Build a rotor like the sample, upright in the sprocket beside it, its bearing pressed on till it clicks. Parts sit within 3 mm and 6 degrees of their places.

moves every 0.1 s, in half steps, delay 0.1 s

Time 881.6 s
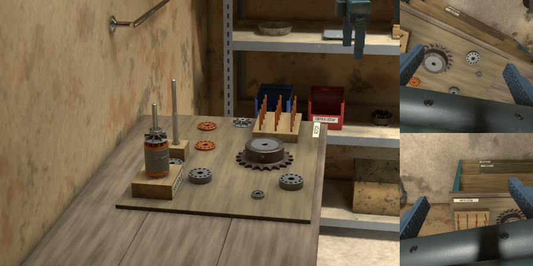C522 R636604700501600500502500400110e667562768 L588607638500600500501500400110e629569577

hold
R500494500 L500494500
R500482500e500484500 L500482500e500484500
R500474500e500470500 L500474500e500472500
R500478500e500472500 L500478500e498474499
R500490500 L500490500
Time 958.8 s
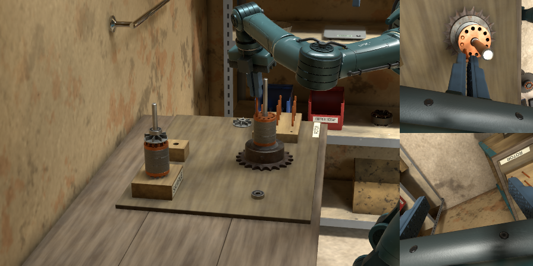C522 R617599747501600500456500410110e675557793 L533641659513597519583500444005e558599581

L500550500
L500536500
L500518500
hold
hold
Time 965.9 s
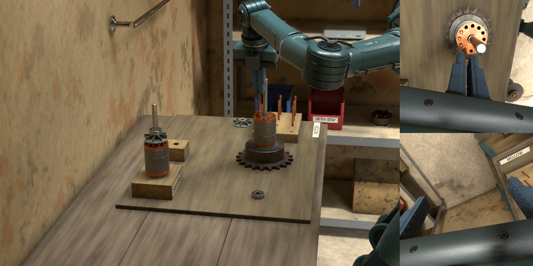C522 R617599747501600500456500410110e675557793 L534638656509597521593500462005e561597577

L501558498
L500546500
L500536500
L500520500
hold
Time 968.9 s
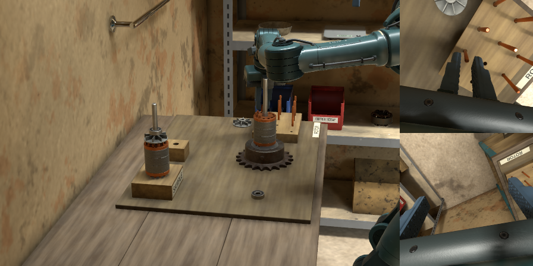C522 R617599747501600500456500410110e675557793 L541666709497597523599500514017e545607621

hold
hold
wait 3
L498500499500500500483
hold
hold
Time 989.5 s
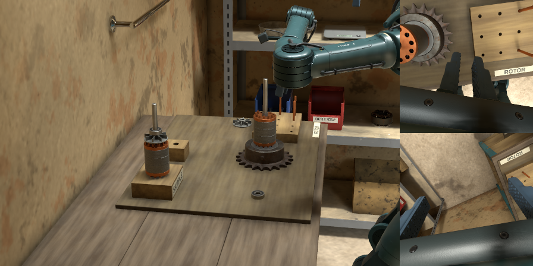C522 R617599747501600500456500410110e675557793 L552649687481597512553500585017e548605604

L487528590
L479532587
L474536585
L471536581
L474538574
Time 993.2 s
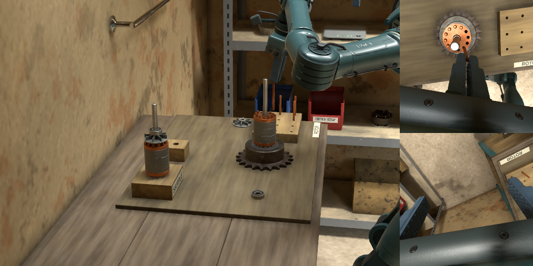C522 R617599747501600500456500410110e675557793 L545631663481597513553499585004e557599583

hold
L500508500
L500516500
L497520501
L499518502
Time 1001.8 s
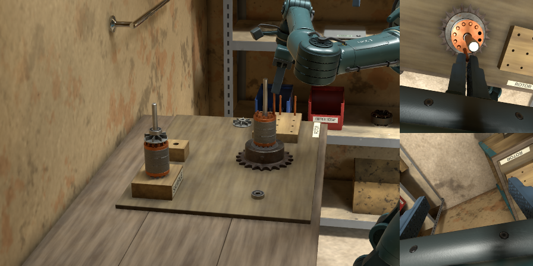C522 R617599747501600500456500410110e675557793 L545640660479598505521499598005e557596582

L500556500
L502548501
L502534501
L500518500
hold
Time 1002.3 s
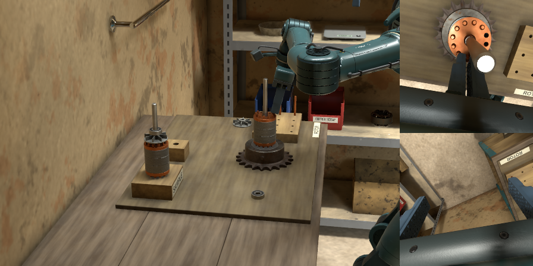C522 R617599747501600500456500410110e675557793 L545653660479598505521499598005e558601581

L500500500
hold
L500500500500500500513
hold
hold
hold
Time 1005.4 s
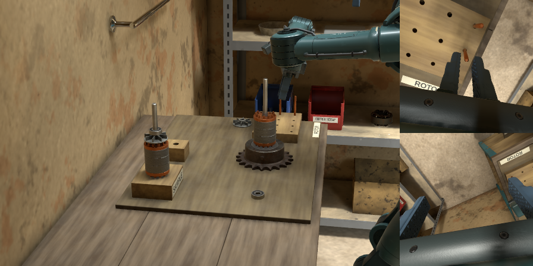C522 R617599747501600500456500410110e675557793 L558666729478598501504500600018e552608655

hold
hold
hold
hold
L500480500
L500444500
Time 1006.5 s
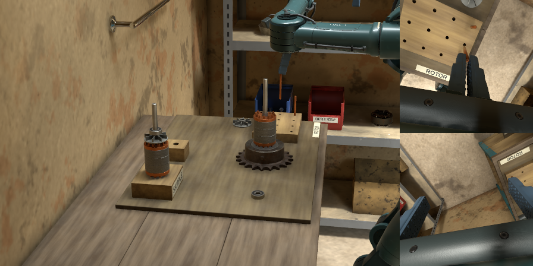C522 R617599747501600500456500410110e675557793 L557644727478597501504500600005e550597653

L478470405e477462403
L478486396e481484393
L477492394
L477492394
L477492394
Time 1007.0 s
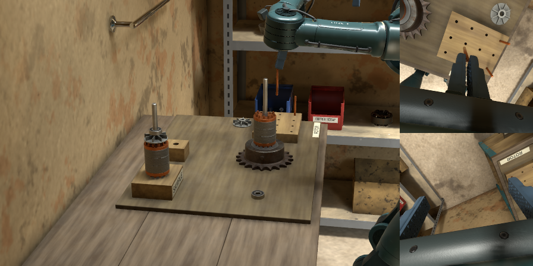C522 R617599747501600500456500410110e675557793 L551635702477597502504499600005e545590628

L477490394
L477490394
L479492403
L483492418
L489494445
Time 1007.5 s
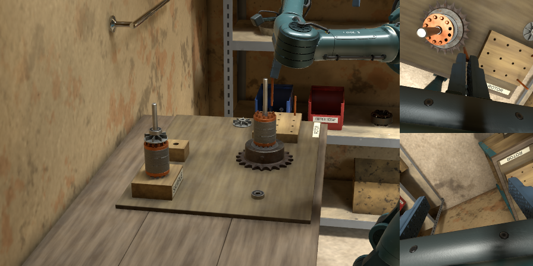C522 R617599747501600500456500410110e675557793 L545633673478597502504499600005e550592598

L495498476
hold
hold
L499500502
hold
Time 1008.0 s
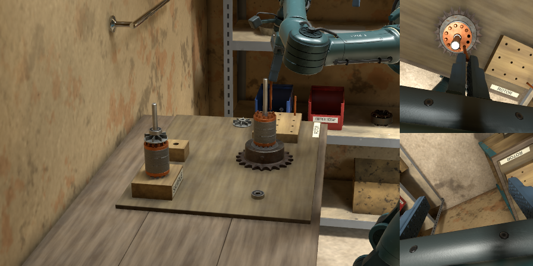C522 R617599747501600500456500410110e675557793 L543632666478597501504500600005e553592591

hold
L497500501
hold
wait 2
L501508498
L501516498503500499500
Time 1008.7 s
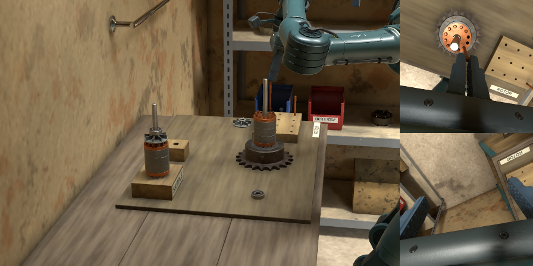C522 R617599747501600500456500410110e675557793 L543632666478597501504500600005e553593591

L500518500
L500516500
L500510500
L500504500
hold
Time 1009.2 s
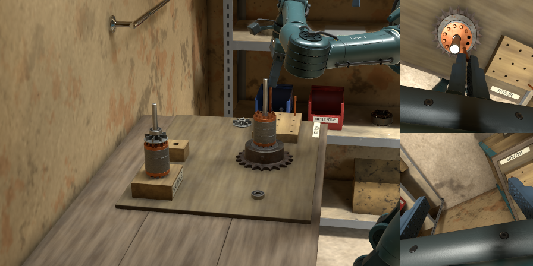C522 R617599747501600500456500410110e675557793 L543636666478598502504499600005e553594590

hold
L500524500
L500546500e502514496
L500556500e502514496
L500554500
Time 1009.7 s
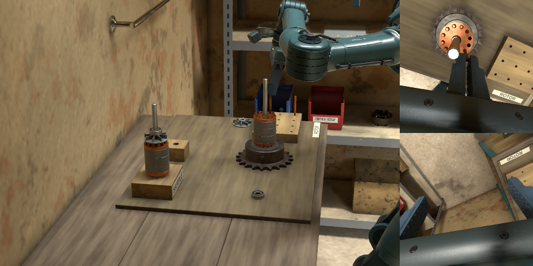C522 R617599747501600500456500410110e675557793 L543643666478598502504499600005e553596589

L500546500
L500534500
L502518501
hold
hold
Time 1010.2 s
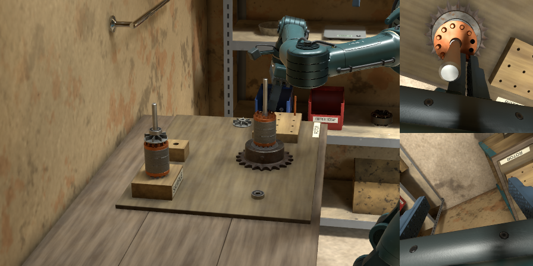C522 R617599747501600500456500410110e675557793 L543652666478598502504498600005e553600589

hold
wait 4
L503500499500500500512
hold
L500500500
hold
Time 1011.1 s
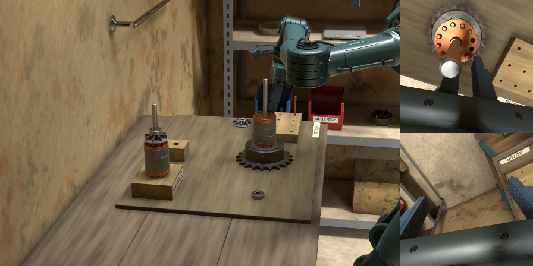C522 R617599747501600500456500410110e675557793 L544652666478598502504499600017e553600589

L503490508500498500500
L511472520500496500500
L512474542500490500500
L508498571500484500500
L502518590498480499500
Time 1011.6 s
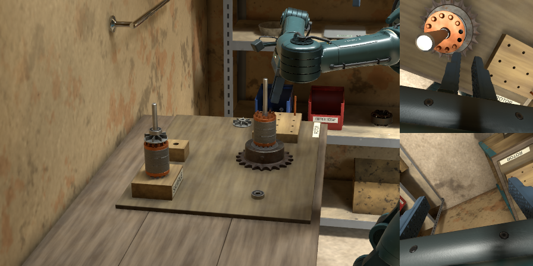C522 R617599747501600500456500410110e675557793 L546648673478598501498499600017e551599595

L500522594498478499500
L500520594500478500500e484506602
L501520592502480501500e492502602
L501520592502480501500
L501520592500480500500
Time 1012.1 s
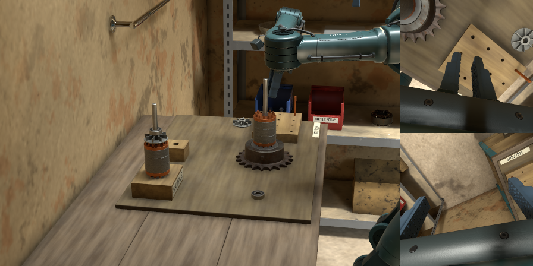C522 R617599747501600500456500410110e675557793 L546654699479598496478500598017e545601624

L501522592500478500500
L501522592501478503500
L501520592501480503500
L501520588500482500500
L501528568500486500500
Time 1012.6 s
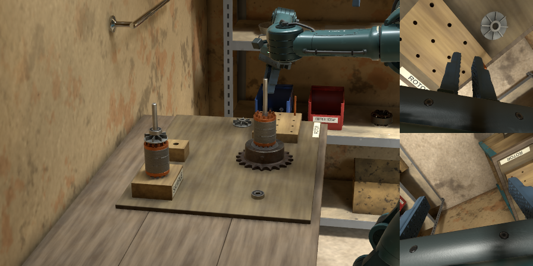C522 R617599747501600500456500410110e675557793 L547660724480597490458500591017e550604651

L499538537502492501500
L497532512
L497516501
L500504500
hold
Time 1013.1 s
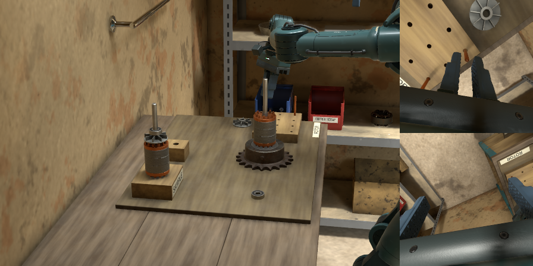C522 R617599747501600500456500410110e675557793 L547666732480598490453500589017e555607662

hold
L498500499500500500483
hold
hold
hold
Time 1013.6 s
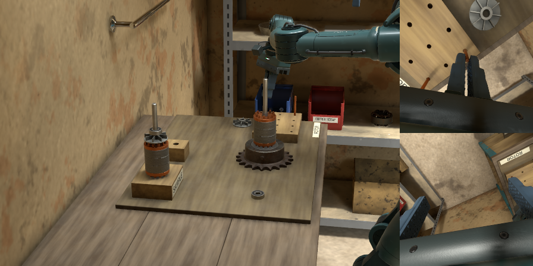C522 R617599747501600500456500410110e675557793 L546666732480598490454500589005e555608662

hold
hold
L500480500
L500446500
L501416498
L500400496
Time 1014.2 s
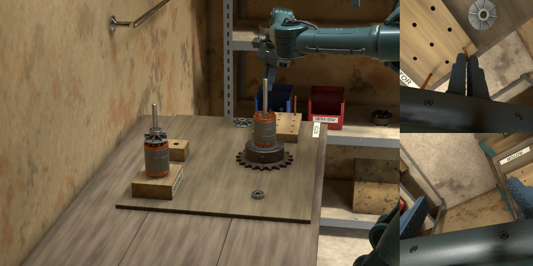C522 R617599747501600500456500410110e675557793 L546658731480598490454500589004e554605661

L499402478
L496418450e480438452
L493442422e474430425
L492468405e472456405
L491488396e474484399
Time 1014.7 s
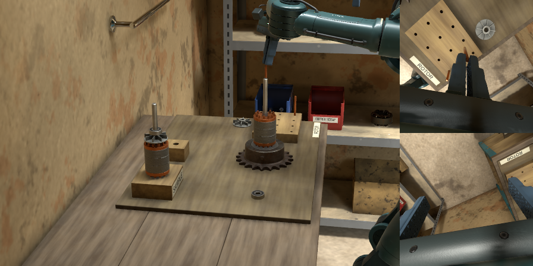C522 R617599747501600500456500410110e675557793 L545637718480597490454499589004e550589651

L490492393
L491492391
L491492391
L491490391
L490490393
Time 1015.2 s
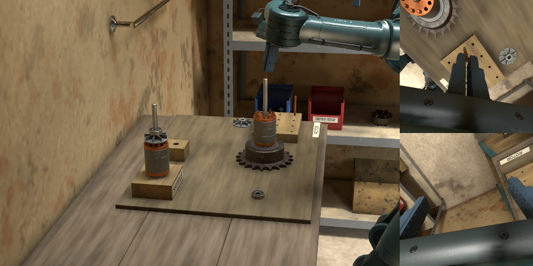C522 R617599747501600500456500410110e675557793 L542634689480597490454499589004e546586622

L493492403
L495494417
L496496444
L497498477
hold
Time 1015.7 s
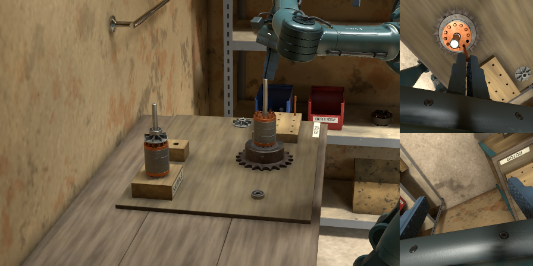C522 R617599747501600500456500410110e675557793 L541632667480598490454500589004e550588598

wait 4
L498500499
hold
hold
hold
L500510500
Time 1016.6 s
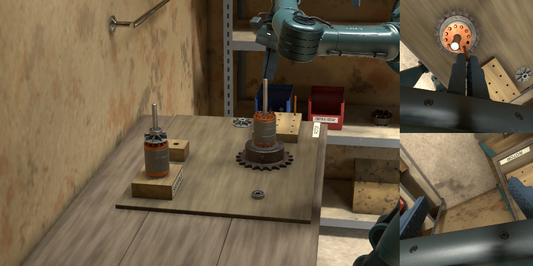C522 R617599747501600500456500410110e675557793 L540632667480597490454500589004e550588598

L500518500
L500520500
L500518500
hold
L500502500
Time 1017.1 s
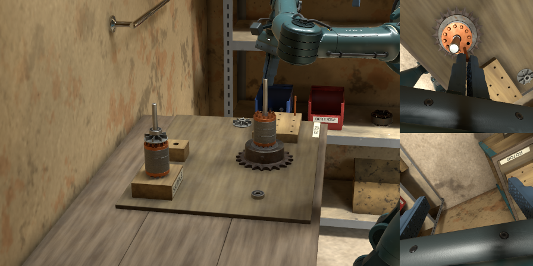C522 R617599747501600500456500410110e675557793 L540636667480597490453500589004e550590598

hold
hold
L500524500
L500546500e500512496
L500556500
L500554500
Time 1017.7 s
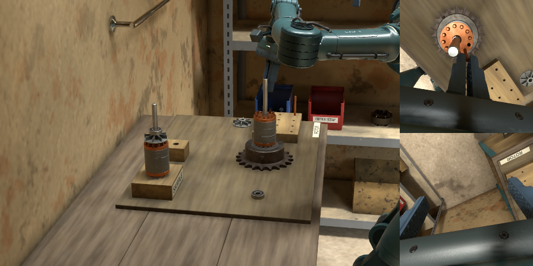C522 R617599747501600500456500410110e675557793 L540641667480598490454500589004e550591597

L500546500
L500534500
L500518500
hold
hold
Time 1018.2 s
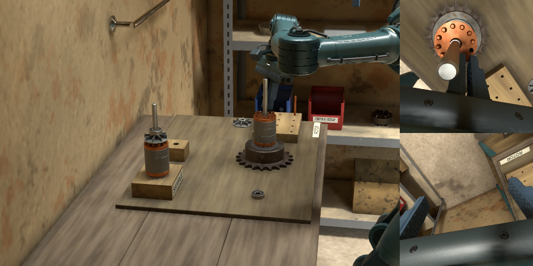C522 R617599747501600500456500410110e675557793 L540652667480598490454500589005e550596597

L500500500500500500512
hold
hold
hold
L503496503
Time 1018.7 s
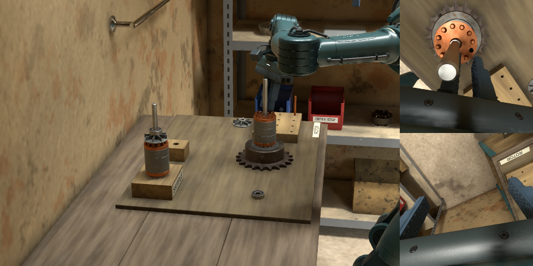C522 R617599747501600500456500410110e675557793 L540652667480598490454500589017e550596597

L513482519500498500500
L525472542500496500500
L536488568500492500500
L540512588500488500500
L541524595500488500500e485504609
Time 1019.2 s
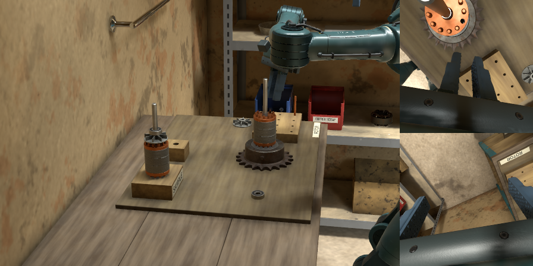C522 R617599747501600500456500410110e675557793 L547649679481598489449500586017e547595607

L542524597500488500500
L543522595500488500500
L541524595502488501500
L541526595502488501500
L541524595501488498500
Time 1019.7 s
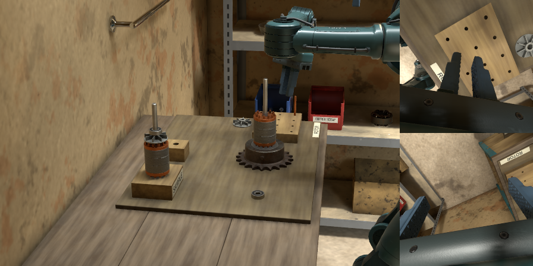C522 R617599747501600500456500410110e675557793 L559656705482597486439500580017e546597638

L541524595501488498500
L538524587502490501500
L525534557502492501500
L511540529
L502528510
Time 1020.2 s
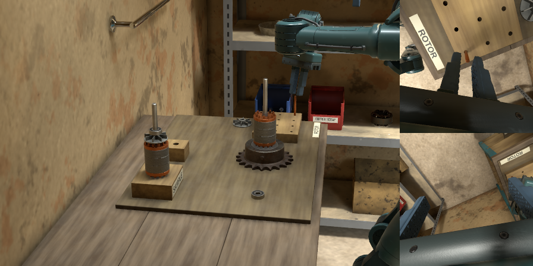C522 R617599747501600500456500410110e675557793 L568664726484597484432500573017e554603662

hold
hold
hold
L500500500500500500483
hold
hold
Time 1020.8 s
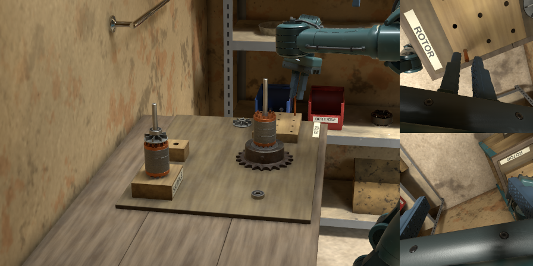C522 R617599747501600500456500410110e675557793 L568666727484598485432500573015e555605663

hold
hold
hold
L500482500
L500450500
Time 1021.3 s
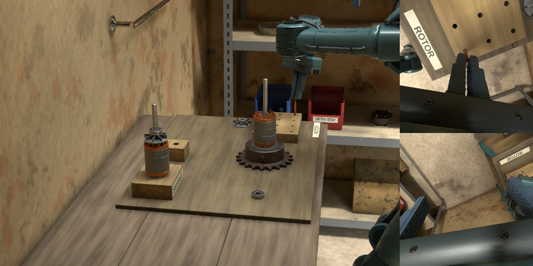C522 R617599747501600500456500410110e675557793 L568666727484598485432500573005e555605663

L498422499
L497408497
L490406489500498500500e497422488
L475412473500496500500e494404469
L458430455500494500500e487430450
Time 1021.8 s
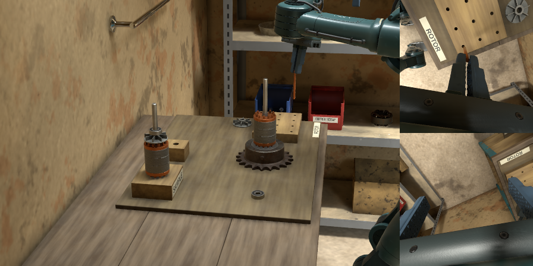C522 R617599747501600500456500410110e675557793 L566644725484598485431500573005e554592661

L443458440500490500500e481456435
L435476430498490499500e480464426
L435484423498490499500e481478419
L441486420500488500500e482490416
L450490415500488500500
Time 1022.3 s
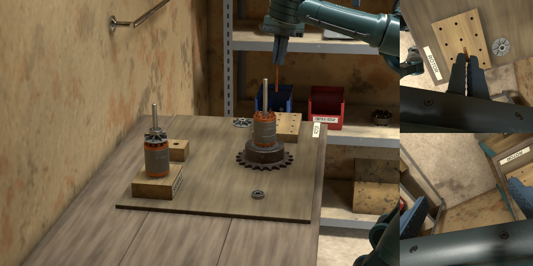C522 R617599747501600500456500410110e675557793 L550634707486598484425500566005e550578643

L459492410500490500500
L465494406497490501500
L470496404497488501500
L475498402500488500500
L482500411500490500500
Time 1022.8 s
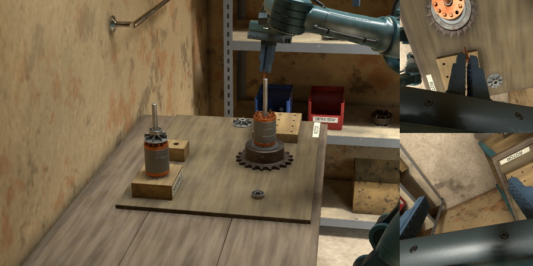C522 R617599747501600500456500410110e675557793 L540632681487598482418500558005e547578618

L487500426498492499500
L490500452498494499500
L495500481
hold
hold
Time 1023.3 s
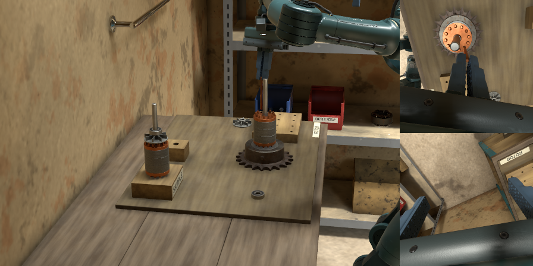C522 R617599747501600500456500410110e675557793 L537632667488598481415500553005e550581602

L500500500
hold
L500508500
L499516502
L499520502
L500518500
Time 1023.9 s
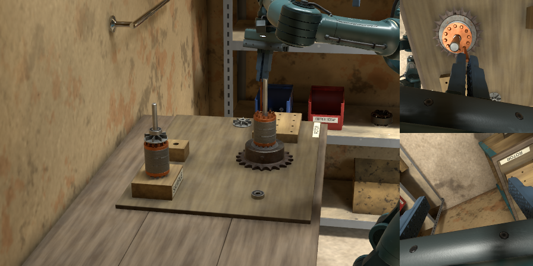C522 R617599747501600500456500410110e675557793 L537634667488598481415500553005e550581602

hold
hold
L500500500
hold
L500504500
L500524500
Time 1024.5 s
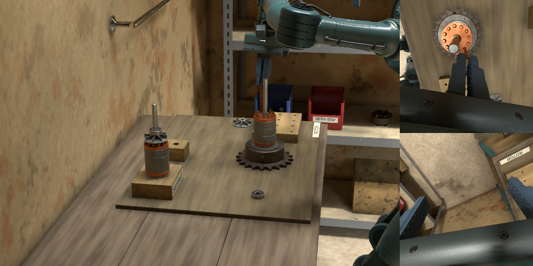C522 R617599747501600500456500410110e675557793 L537636667488598481415500553005e550582602

L500544500
L500554500e497516503
L500554500
L500544500
L500534500
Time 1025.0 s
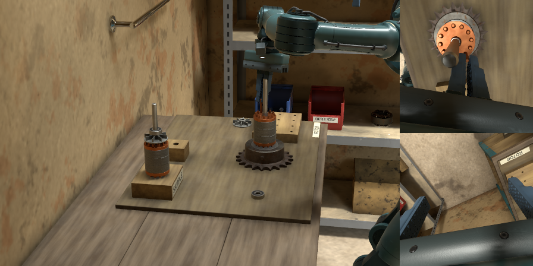C522 R617599747501600500456500410110e675557793 L537649667489598481415500553005e549586603

L500518500
hold
hold
L500500500500500500512
hold
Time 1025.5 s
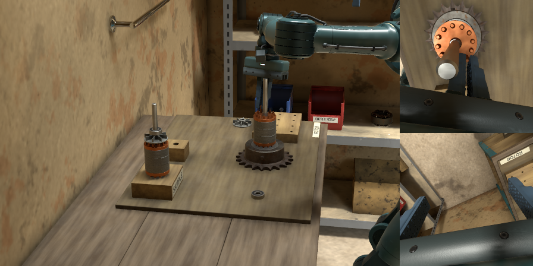C522 R617599747501600500456500410110e675557793 L537652667488598481415500553005e548588603

hold
hold
L501496503500502500500
L502484516499506502500
L503474534497514503540
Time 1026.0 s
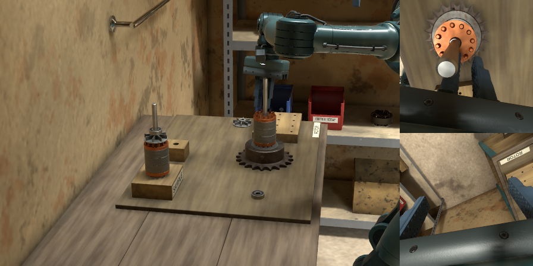C522 R617599747501600500456500410110e675557793 L537651668488598481416500554017e548588603

L499490548494524504540
L492514553493530506540
L488526556493534506540
L488528556495536507533
L490526557494534508500
